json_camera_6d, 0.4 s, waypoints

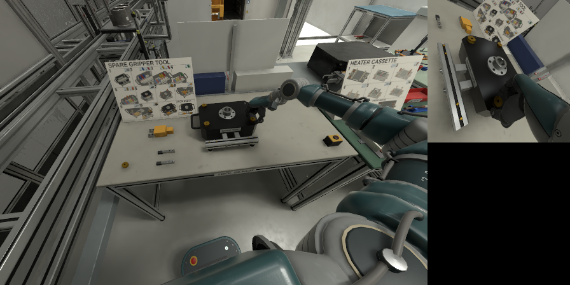R 186 -111 678, -2 62 78, -74 -54 40, 17, tips 15 24 124, 15 68 125, 7 45 70, -10 42 62, -22 40 56. Base. Head -17 52. Camera 1422, 0 -61 -79
{"arm": {"position": [0.186, -0.111, 0.678], "rotation": [-0.673, 0.572, -0.470, -0.740, -0.538, 0.405], "gripper": 0.017, "thumb": [0.015, 0.024, 0.124], "index": [0.015, 0.068, 0.125], "middle": [0.007, 0.045, 0.070], "ring": [-0.010, 0.042, 0.062], "little": [-0.022, 0.040, 0.056]}, "base": [0.000, 0.000, 0.000], "head": [-0.295, 0.908]}

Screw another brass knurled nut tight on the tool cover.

{"arm": {"position": [0.185, -0.111, 0.679], "rotation": [-0.672, 0.572, -0.470, -0.740, -0.537, 0.406], "gripper": 0.012, "thumb": [0.016, 0.029, 0.124], "index": [0.015, 0.065, 0.125], "middle": [0.007, 0.044, 0.075], "ring": [-0.010, 0.041, 0.066], "little": [-0.021, 0.039, 0.059]}, "base": [0.000, 0.000, 0.000], "head": [-0.294, 0.908]}
